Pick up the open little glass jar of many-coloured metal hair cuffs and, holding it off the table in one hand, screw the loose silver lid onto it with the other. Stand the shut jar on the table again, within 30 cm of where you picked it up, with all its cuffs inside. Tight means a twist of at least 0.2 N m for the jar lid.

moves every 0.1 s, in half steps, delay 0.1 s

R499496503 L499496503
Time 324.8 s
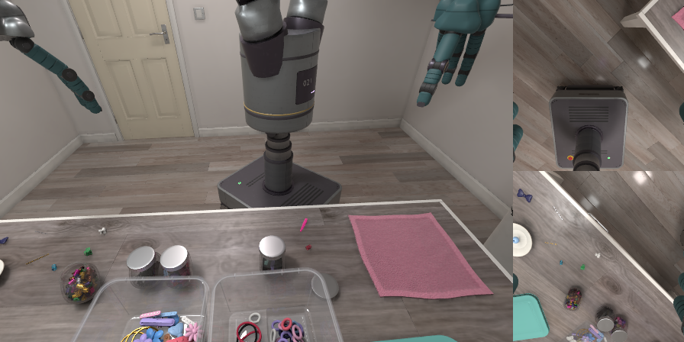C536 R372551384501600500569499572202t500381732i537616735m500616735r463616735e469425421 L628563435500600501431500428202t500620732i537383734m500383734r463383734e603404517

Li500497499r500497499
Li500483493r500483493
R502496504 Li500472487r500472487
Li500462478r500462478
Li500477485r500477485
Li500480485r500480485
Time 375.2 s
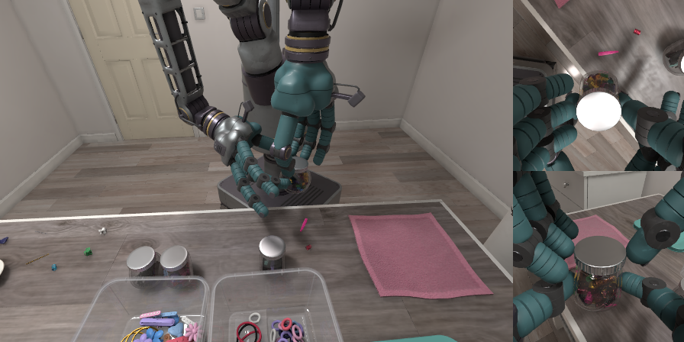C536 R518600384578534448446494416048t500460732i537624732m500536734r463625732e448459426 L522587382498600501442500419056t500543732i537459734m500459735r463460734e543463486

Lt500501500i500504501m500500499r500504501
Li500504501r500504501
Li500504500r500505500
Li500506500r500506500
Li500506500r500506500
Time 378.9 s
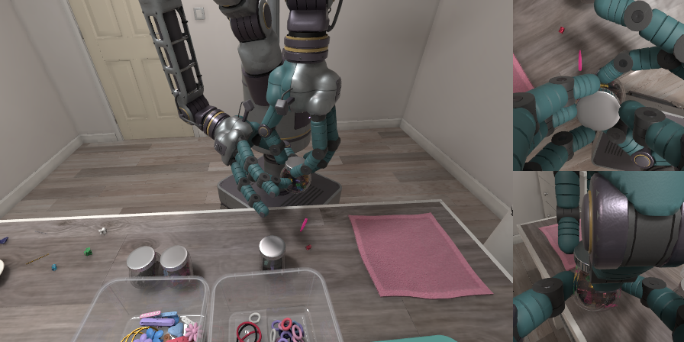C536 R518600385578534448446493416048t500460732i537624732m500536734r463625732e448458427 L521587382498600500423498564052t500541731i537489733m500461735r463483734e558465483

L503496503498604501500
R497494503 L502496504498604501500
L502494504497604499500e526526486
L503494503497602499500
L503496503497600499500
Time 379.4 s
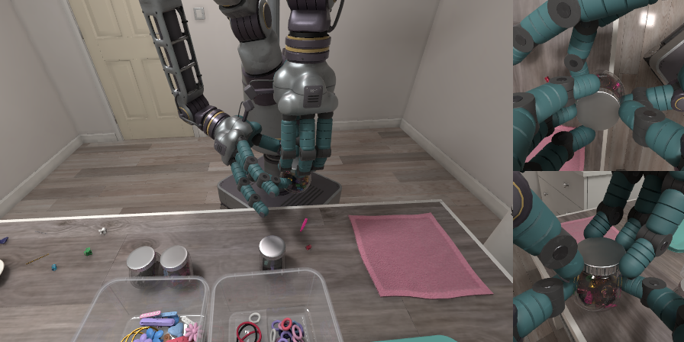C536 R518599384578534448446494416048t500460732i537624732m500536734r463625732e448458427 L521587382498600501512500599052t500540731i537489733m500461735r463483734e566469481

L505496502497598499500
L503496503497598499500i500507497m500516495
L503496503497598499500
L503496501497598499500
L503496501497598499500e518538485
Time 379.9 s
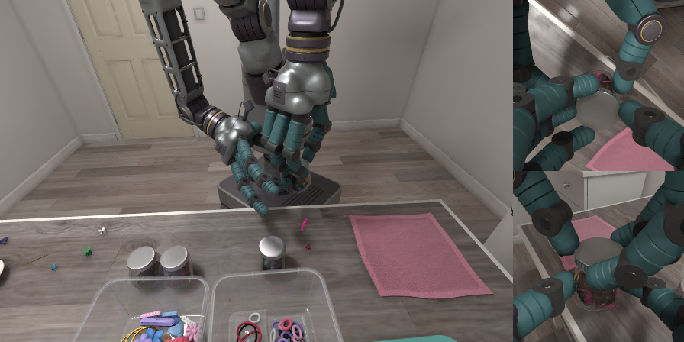C536 R518599384578534448446494416048t500460732i537624732m500536734r463625732e448458427 L521587382498600500588502548051t500540731i537489733m500460734r463484734e572473480

R497494503 L503494501497600499500
L505496502497598499500
L503494503497590499500e508528490
L502496504497578499500
L501496502497562499500
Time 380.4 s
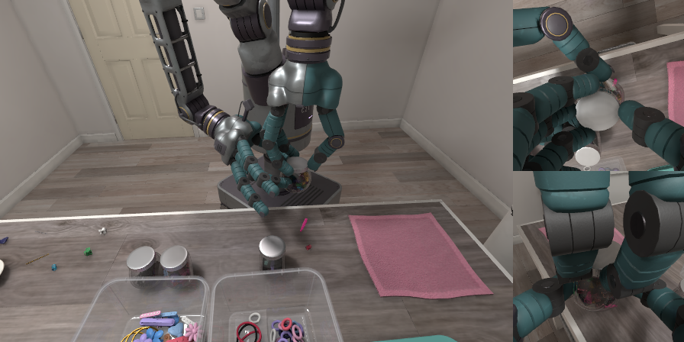C536 R518599384578534447446494416048t500460732i537624732m500536734r463625732e448458427 L521587382498600501592503460052t500540731i537489733m500460734r463484734e578479478

L501496502497548499500
L502496504499536498500
L503496503499526498500
L503496503499516498500
hold
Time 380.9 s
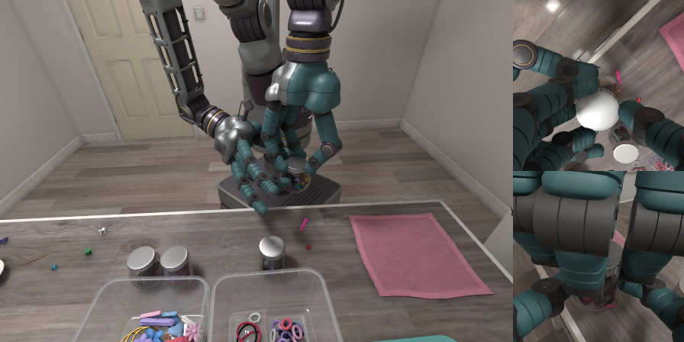C536 R518599384577534447445494417048t500459732i537624732m500535733r463625732e448458427 L522587382498600501571502430052t500540731i537488733m500460734r463485733e579481477

L500496504i500509497r500508497
Li500511496m500513498r500508497
Lt500489496i500507498m500508499r500504499
Lt500492498i500501500m500505500r500499501
Lt500504501i500481503m500496501r500486503
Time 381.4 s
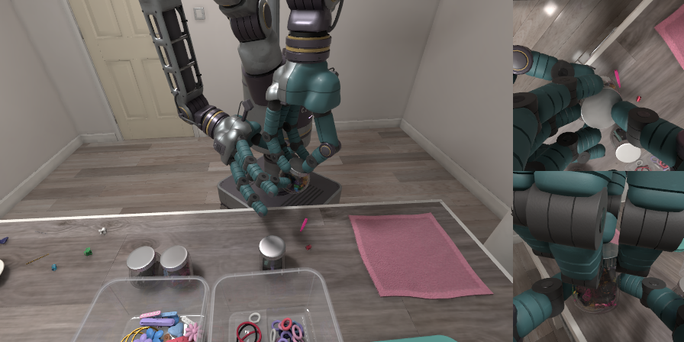C536 R517599384578535447446494416048t500459732i537624732m500535733r463625732e448458427 L522587382499600501570501429036t500531729i537494731m500466733r463492731e578480477

Lt500517503i500470503m500488501r500476503
Lt500521503i500461503m500486501r500466503
Lt500522503i500472501m500488501r500472501
Lt500517501i500483500r500480500
Lt500507500r500491500
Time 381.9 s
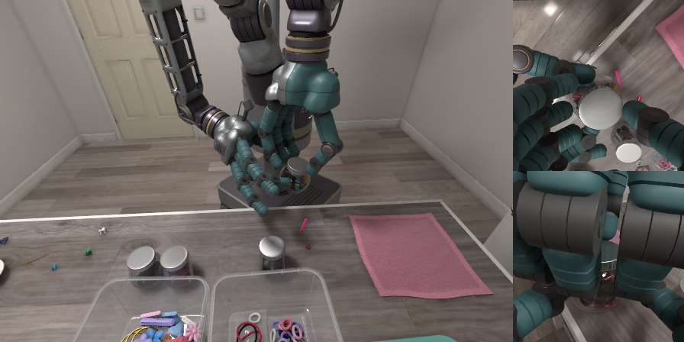C536 R518599385578534448446494416048t500459732i537624732m500535733r463625732e448458427 L522587382499600501570502429070t500551732i537456735m500452735r463457735e578481477

Rt500527491m500462486 Lt500499500r500496500
hold
hold
hold
hold
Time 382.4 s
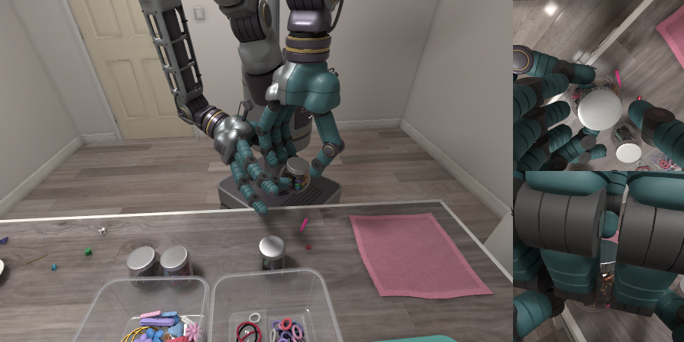C536 R518599385578534448446494416048t500460731i537624732m500536734r463625732e448458427 L522587382498600501570502429072t500552732i537452735m500451735r463451735e578481477

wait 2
R501496502499500498500
R501496502498500496500
R499496503495500494500
R499496503491500489500
R498496501489500485500
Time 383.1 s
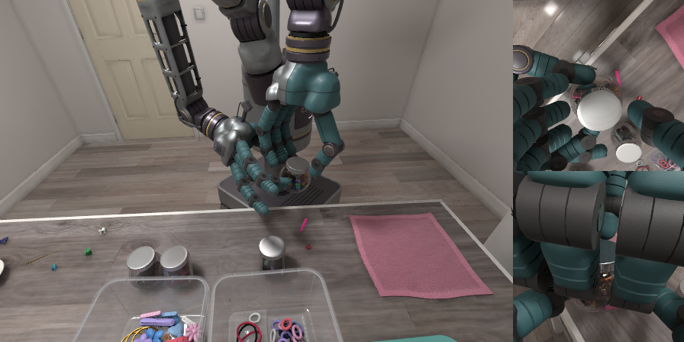C536 R518599384580529447446493416048t500460731i537624732m500536734r463625732e446463425 L522587382498600501570502429072t500552732i537452735m500451735r463451735e578480477

R499496498490500483500
R502496499489500481500
R501496502488500483500
R501496502490502487500
R501496502492502488500
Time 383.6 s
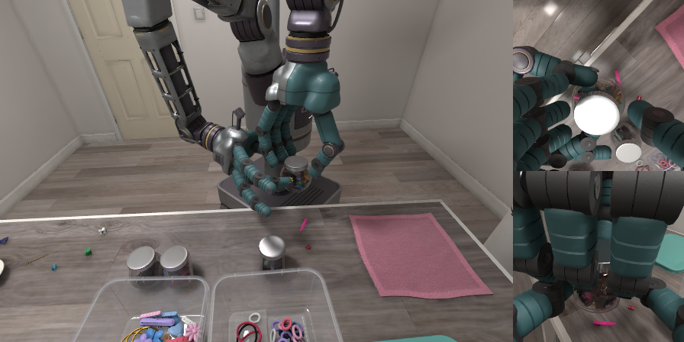C536 R518598383583512445445493417048t500460731i537624732m500536734r463625732e440477420 L522587382499600501570502429072t500552732i537452735m500451735r463451735e579480478

R501496502496500491500
R498496501498500495500
hold
hold
hold
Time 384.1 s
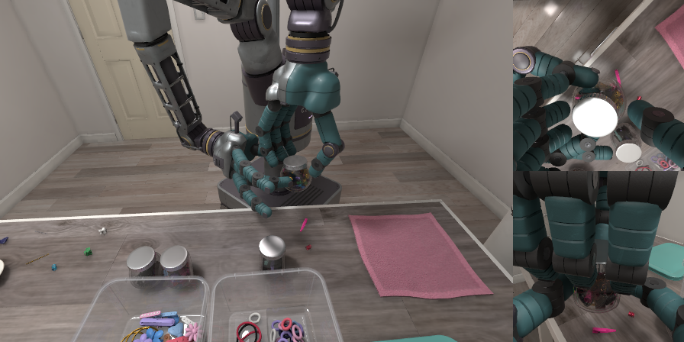C536 R518598383583507444445494417048t500460731i537624732m500536734r463625732e438482419 L522587382498600501570502429072t500552732i537452735m500451735r463451735e578480477

hold
hold
L499496503
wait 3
R502494504501500502500 L501494502
R502494504502500505500
R502494504504500509500
R502494504507500510500 Lt500497500i500503500m500503500r500503500
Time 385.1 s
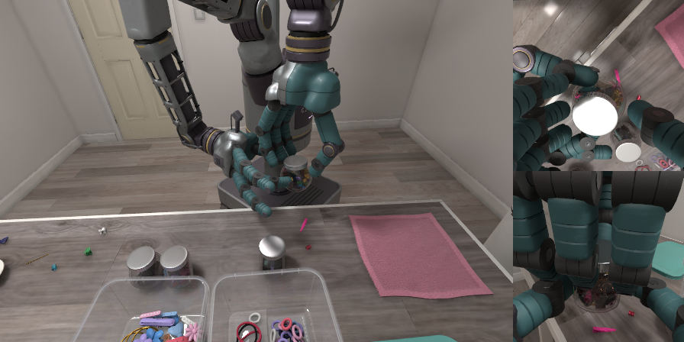C536 R518598383583510444445493417048t500460731i537624732m500536734r463625732e440478420 L522587382498600501570502429072t500552732i537452735m500451735r463451735e578481477

R503492503506500508500 Lt500495500i500505500m500505500r500505500
R504494505505500506500 Lt500495500m500505500
R502494504502500505500 Lt500495500i500505500m500505500r500505500
Lt500495500i500505500m500505500r500505500
R499494503 Lt500495500i500505500m500505500r500505500
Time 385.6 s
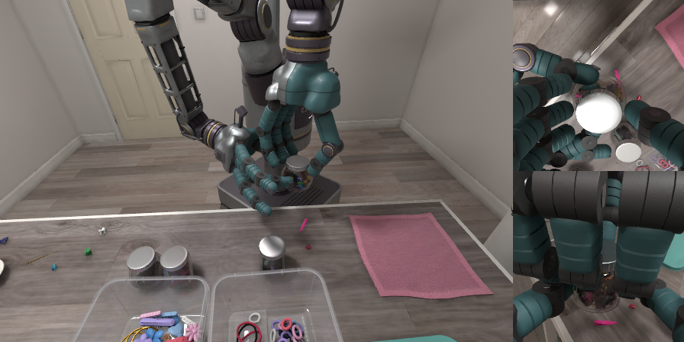C536 R519598384581518445445493417048t500460731i537624732m500536734r463625732e442472422 L522587382499600501570502429061t500547732i537457735m500457735r463457734e578481477

Lt500495500i500505500m500505500r500505500
Lt500495500i500505500m500505500r500505500
Lt500500499i500505500m500501500r500505500
Li500505500r500505500
Li500505500m500500499r500505500
